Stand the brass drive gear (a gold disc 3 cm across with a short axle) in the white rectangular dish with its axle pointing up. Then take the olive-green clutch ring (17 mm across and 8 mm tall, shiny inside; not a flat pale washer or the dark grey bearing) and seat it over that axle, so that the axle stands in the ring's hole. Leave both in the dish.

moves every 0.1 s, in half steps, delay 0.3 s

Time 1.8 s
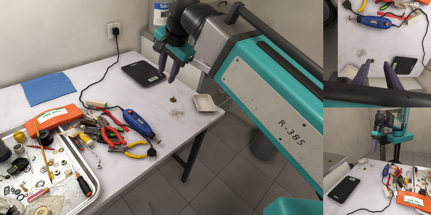C543 R512597395495594533433472569042e529536351

R518534536495550519500
R517536534495552519500
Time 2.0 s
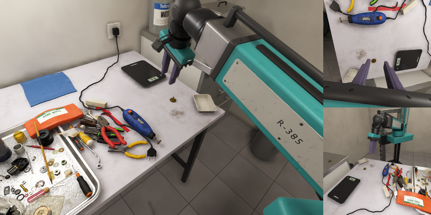C543 R515601399495594533449469580042e531539355

R517536529495552519500
R517534529495550519500
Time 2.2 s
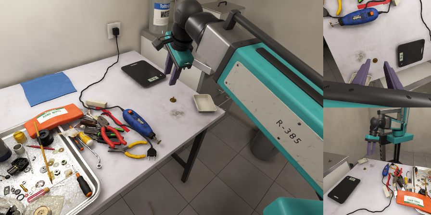C543 R517604403494595532467468589042e533542359

R515534530495550519500
R514534529495552519500
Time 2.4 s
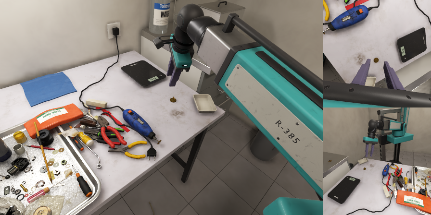C543 R519608406493595531487468594042e535545362

R512536525495552519500
R513536522494552517500
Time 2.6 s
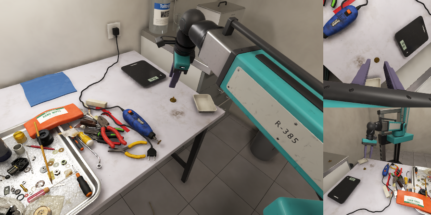C543 R520612409492595531506470595042e537548365

R513534522494550517500
R510534522494550517500
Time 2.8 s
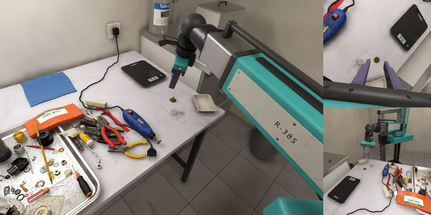C543 R522616412491595530526473593042e539551368

R508534518495552519500
R507534517495552519500
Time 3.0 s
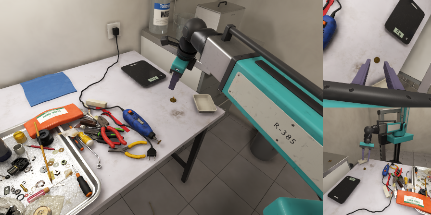C543 R523619415491595530545477586042e540554371

R507530512496546516500
R505528509495542515500
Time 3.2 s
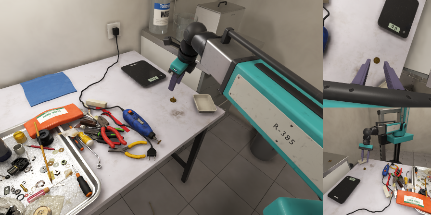C543 R524623417490595530561483577042e541557373

R503524505495536512500
R501518506497530511500
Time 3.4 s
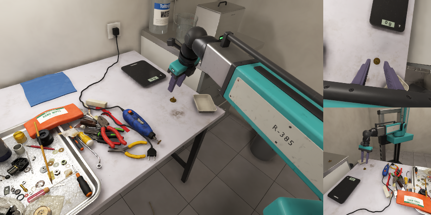C543 R525627419489595530576489565042e543560375

R500514504498522508500
R501512502497516506500
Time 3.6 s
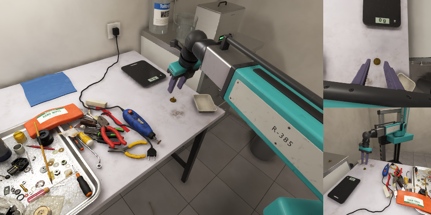C543 R526630419488595530585494553042e543563375

R500508500498510504500
hold
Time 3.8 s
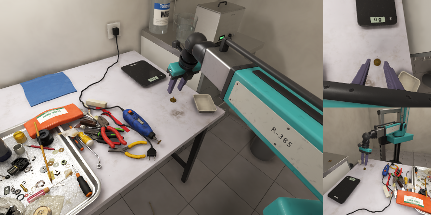C543 R526631420488595530590497544042e544565376

hold
R500502500
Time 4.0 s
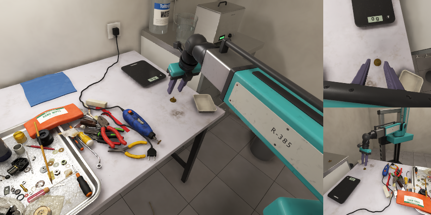C543 R526632420487595530592500540042e544566376

R502514503
R506530506
R506540506
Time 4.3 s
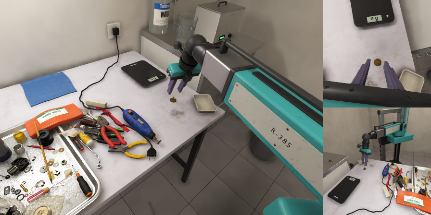C543 R526633420487595530592500539042e544566376

R502544503
R500536500
